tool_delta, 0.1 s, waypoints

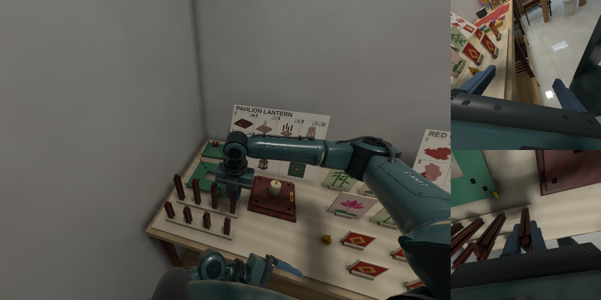R 28 462 343, 0 100 0, 96 0 -27, 18. L 153 532 93, 90 39 -21, -41 55 -73, 110. Base. Camera 590, 0 62 79, 100 0 0

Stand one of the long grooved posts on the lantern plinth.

R504502480500501501483 L500500500
